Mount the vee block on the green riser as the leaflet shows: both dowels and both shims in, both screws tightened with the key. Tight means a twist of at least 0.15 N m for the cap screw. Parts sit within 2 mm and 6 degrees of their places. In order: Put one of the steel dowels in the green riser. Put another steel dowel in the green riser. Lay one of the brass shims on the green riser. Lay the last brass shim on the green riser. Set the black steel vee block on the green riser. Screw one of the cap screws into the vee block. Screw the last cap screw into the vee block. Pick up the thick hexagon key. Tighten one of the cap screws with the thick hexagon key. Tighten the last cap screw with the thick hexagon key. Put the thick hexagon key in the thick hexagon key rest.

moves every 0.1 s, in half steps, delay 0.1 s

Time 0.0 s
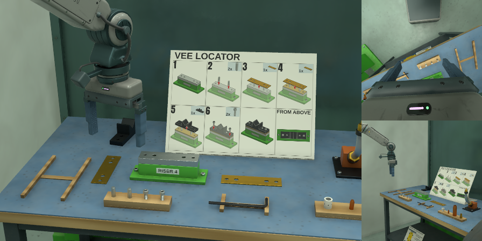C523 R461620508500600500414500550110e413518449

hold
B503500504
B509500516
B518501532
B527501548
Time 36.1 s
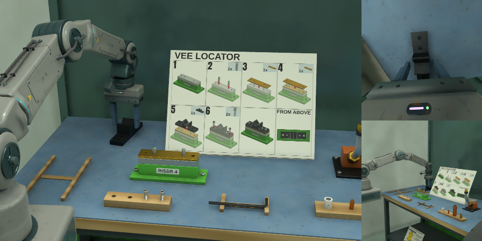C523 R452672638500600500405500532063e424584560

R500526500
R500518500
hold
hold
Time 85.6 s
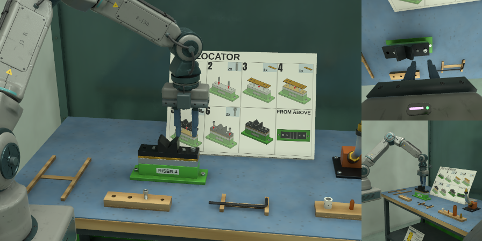C523 R496644564500600501600500504030e426542533

R474490469497406500500
R473494470500406500500
R471496469500406500500
R474498469499404501500
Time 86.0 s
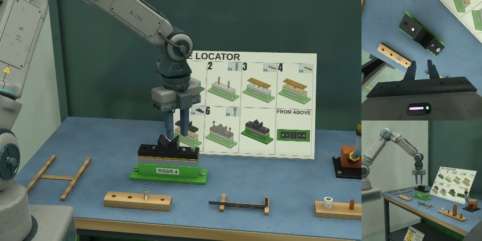C523 R490642557501600501573499569030e426534522

R474502469499404501500
R471506469499406501500
R471508469500406500500
R471512469500406500500
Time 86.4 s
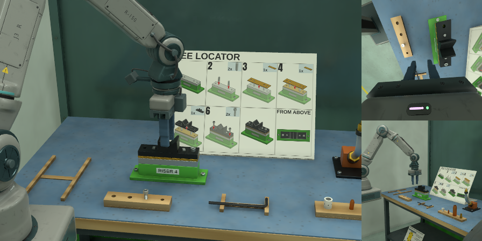C523 R485643551500600500518500598030e427530515

R471518469499406501500
R471522469499406501500
R473530467500406500500
R471538466500408500500
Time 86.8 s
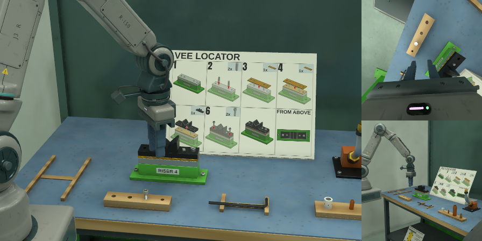C523 R478648543500600500441500581030e429526507

R473550470500420500500
R477558474500434500500
R483552482499460501500
R491540489499482501500
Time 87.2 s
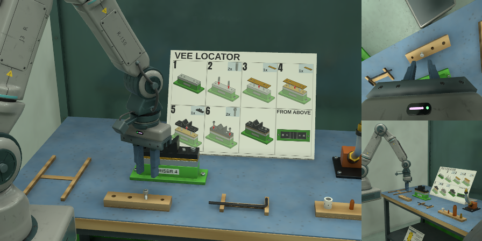C523 R474659538500600500411500546030e433527506

R496522496500494500500
hold
hold
R500514500
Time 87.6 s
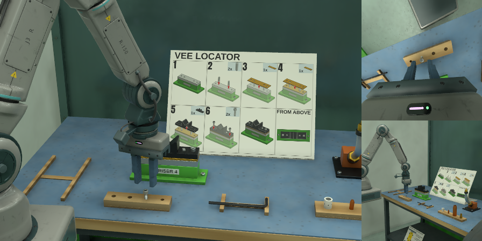C523 R473663537500600500409500541030e437529508

R500530500
R499530499
R499520499
R499510499
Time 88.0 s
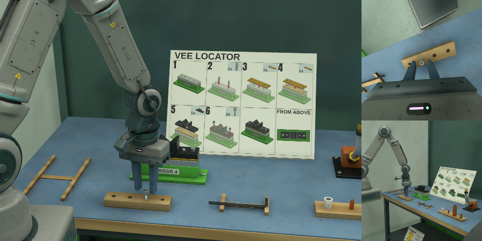C523 R473668537499600500409499542030e440532511

hold
hold
R500498500500500500470
hold
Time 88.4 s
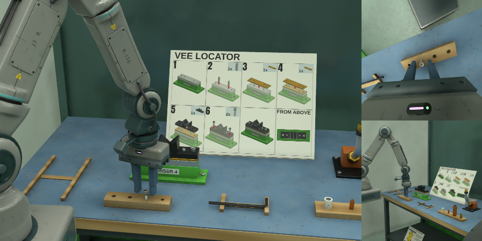C523 R473669537499600500409499542029e440532511

hold
hold
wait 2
R500488500
R500474500
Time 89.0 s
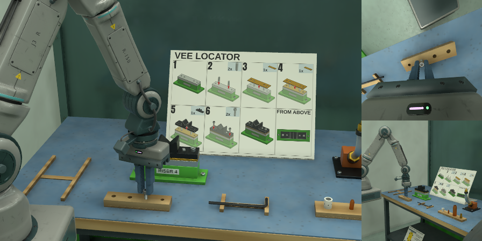C523 R473668537499600500409499542012e440532511

R500460500
R500452503500496500500
R499446513500470500500
R498444523500438500500
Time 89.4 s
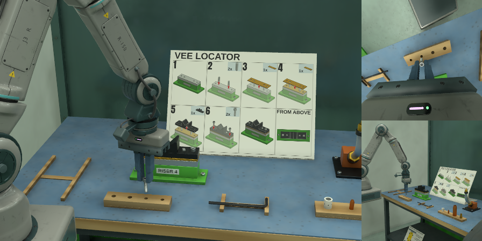C523 R473659537500600500407500538012e435528507

R499454534500416500500
R498470538500404500500
R498480541500400500500
R498482541500400500500
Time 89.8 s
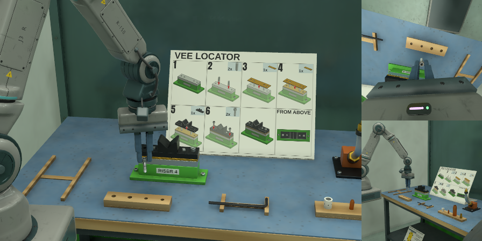C523 R472650544500600500404500474012e433525502

R498486541500398500500
R497490543500398500500
R498492544500400500500
R499492543500400500500
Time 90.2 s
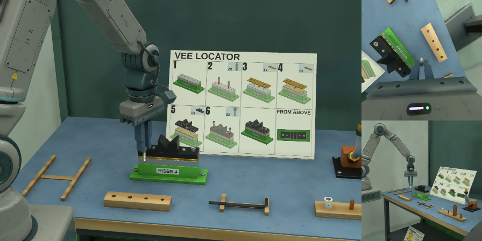C523 R472647554500600500449500414012e436526502

R498494541500398500500
R497496543501398501500
R497498543501398501500
R498498544500400500500
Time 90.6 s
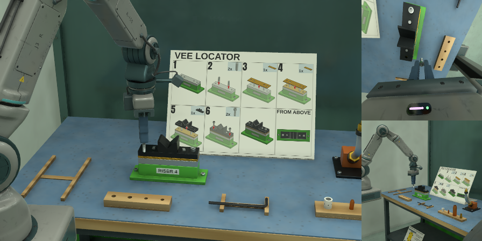C523 R471646563500600500524500403012e442529503

R497502545500402500500
R497504543500408500500
R498508536501430501500
R499508526501454501500
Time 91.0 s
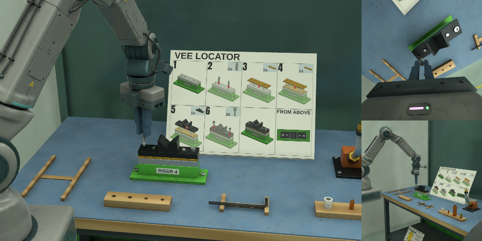C523 R470646572500600500581500442012e448534506

R499506516500476500500e519512503
hold
hold
hold
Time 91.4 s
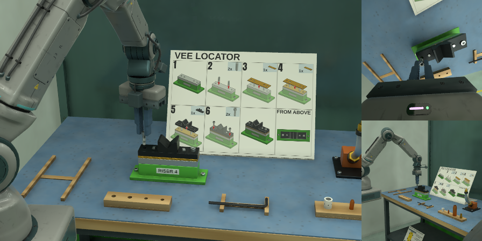C523 R470647575500600500589500455012e452537507

hold
R503500500
R503502500e511504497
R503506500e515508495
R501510499e514508496
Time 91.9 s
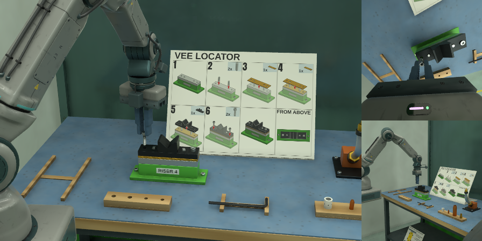C523 R471648575500600500589500455012e454537506

R500510500
R500510500
R500510500
R500510500
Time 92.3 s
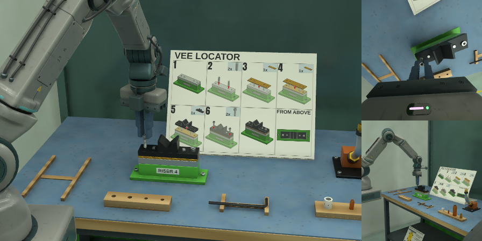C523 R471650575500600500589500455012e456539507

R499510501
R499510499
R499510499
R500510500
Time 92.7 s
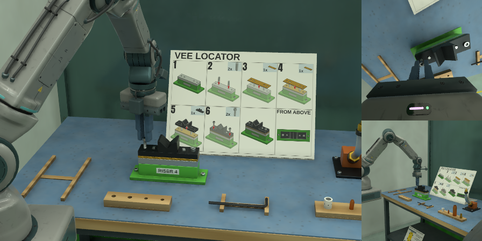C523 R471652575500600500589500455012e456539508

R500510500
R500510500
R500510500
R500510500
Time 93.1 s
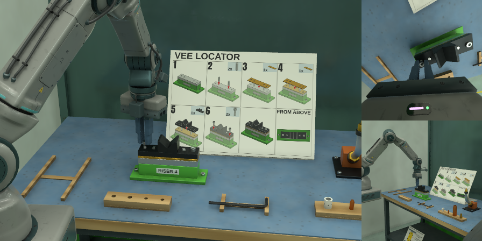C523 R471654575500600500589500455012e457540508

hold
hold
R501502499500532500500
R501502499500570500500
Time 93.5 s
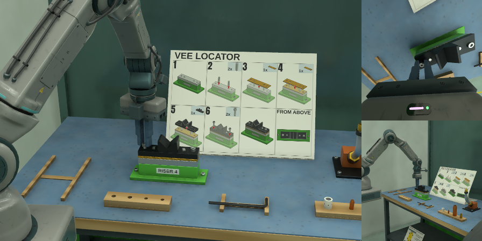C523 R471655575500600500588500452012e456540509

R501502499500594500500
R500502500499608499500
R500502500499614499500
R500502500500614497500
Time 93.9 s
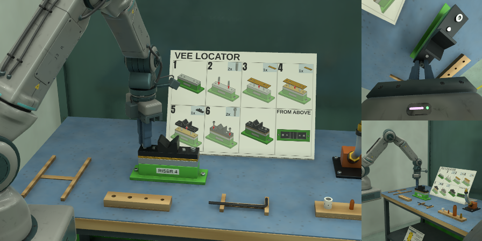C523 R471655575500600500543500410012e452539512

R500502500501614499500
R500502500500614500500
R499502501500614500500
R499502501500614500500
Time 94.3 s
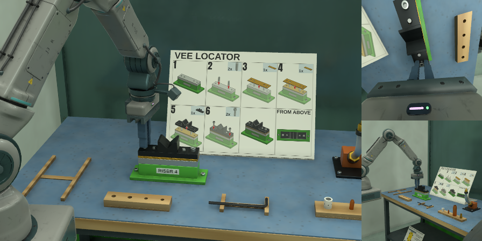C523 R471656575500600500459500409012e444537516

R500502503500616500500
R500502503500616500500
R500502503501614499500
R502502504500614497500
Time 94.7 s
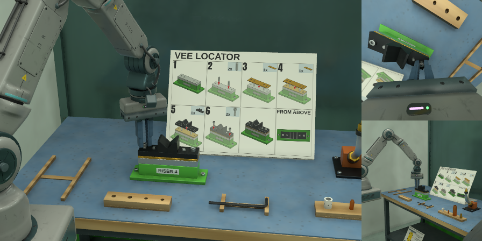C523 R470656574499600500404499472012e438536520

R502502504500614500500
R502500504501614499500
R502500504501614499500
R503500505501614499500
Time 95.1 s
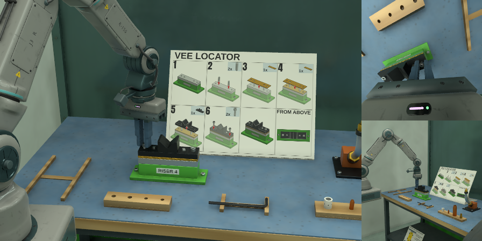C523 R470656575499600500416500555012e431537525

R503500505501614499500
R504500504501616499500
R504500504501616499500
R504500504500614497500
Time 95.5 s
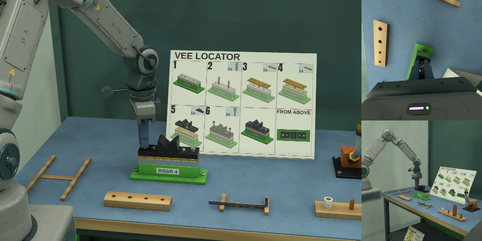C523 R470656575499600500488500599012e424538530

R504500504500614497500
R506500503501614499500
R506500503501614499500
R506500503500614497500
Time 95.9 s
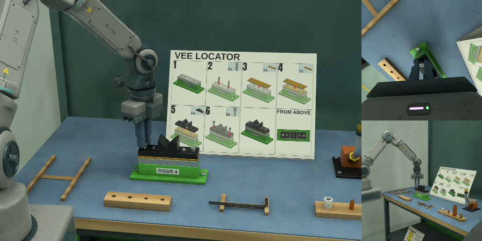C523 R470656575499600500568501573012e417541535

R504498501500614497500
R504498501500612497500
R504498501500600497500
R504498501500582497500
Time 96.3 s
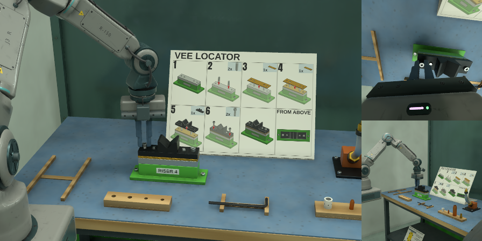C523 R470656575499600500599501487012e408546541

R504498501501548499500
R504498501501516499500
hold
hold
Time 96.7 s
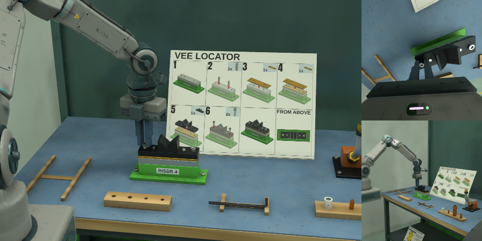C523 R470656575499600500591501458012e406548542

R500500500500500500500
hold
hold
hold
R500500500500500500510
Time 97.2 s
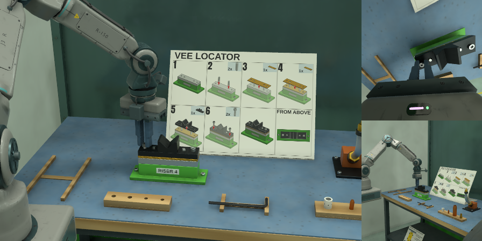C523 R470656575499600500591501458012e406548542

R500500500500500500507
hold
hold
R500500500501486499500
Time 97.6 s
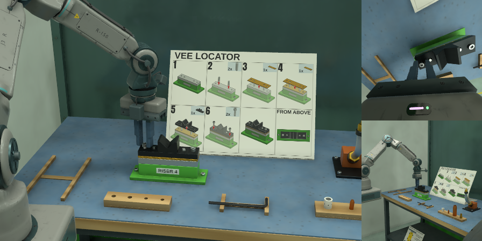C523 R470656575499600500591501458019e406548543

R500500500501456499500
R501500499499424499500
R500500500499402499500
R500498500500392500500
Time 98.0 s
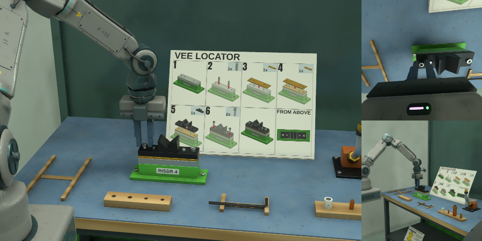C523 R470656575500600500600500498019e408546540

R500498497499388501500
R501500499499386501500
R501500501500386500500
R500500500500386500500
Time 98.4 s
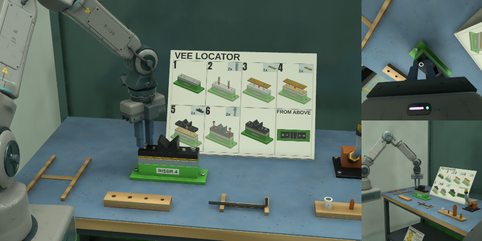C523 R470656575500600500567500574019e416541535

R499500499499386501500
R499500499499386501500
R501498501500386500500
R500500500500386500500
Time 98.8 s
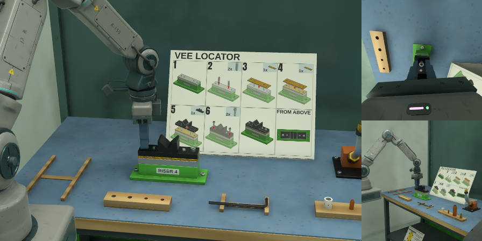C523 R470656575500600500487500599019e423538530

R500500500499386501500
R500500500499386501500
R500500500500386500500
R499500499500386500500
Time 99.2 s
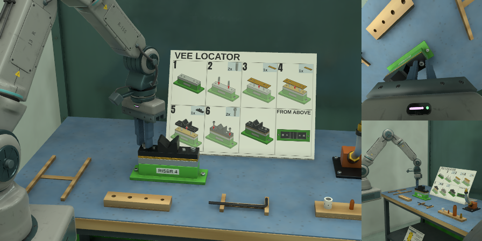C523 R470656575500600500416500554019e430537525

R500500500499386501500
R500500500499386501500
R500500500500386500500
R499500499500386500500
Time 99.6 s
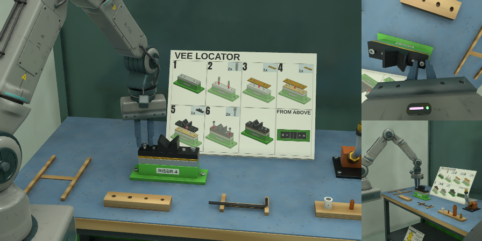C523 R470656575500600500408500460019e439536520

R500500500500388500500
R500500500500386500500
R500500500499386501500
R501500499499386501500
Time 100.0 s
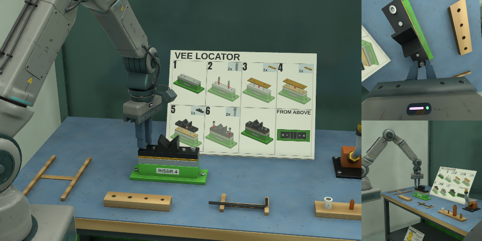C523 R470656575500600500461500408019e444537517

R501500499501386501500
R500500500501386501500
R500500500500386500500
R499502501500392500500
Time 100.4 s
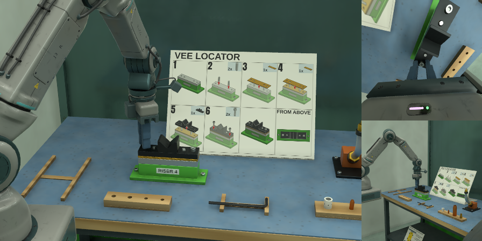C523 R471656575500600500554500416019e453539511

R499502499500406500500
R500500500500430500481
R500500500500464500500
hold
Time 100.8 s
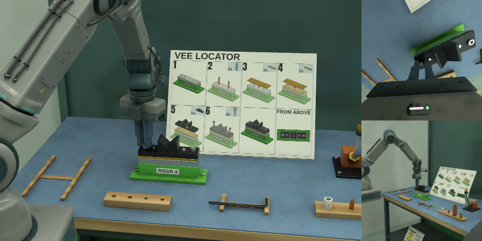C523 R470656575501600500589499454012e458541508

hold
R500500500500514500500
R500500500500544500500
R500500500500574500500
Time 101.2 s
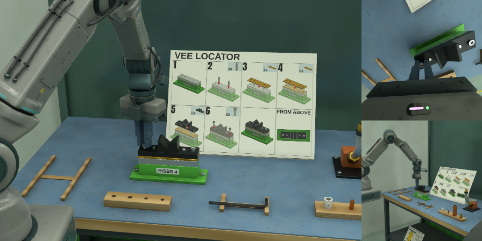C523 R470656575500600500585500447012e458541509

R500500500500596500500
R500500500500610500500
R500500500500614500500
R500500500500614500500
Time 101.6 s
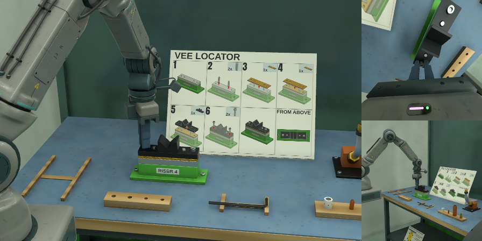C523 R470656575500600500526500404012e452539512

R500500500500614500500
R500500500499614499500
R500500500499614499500
R500500500501614499500
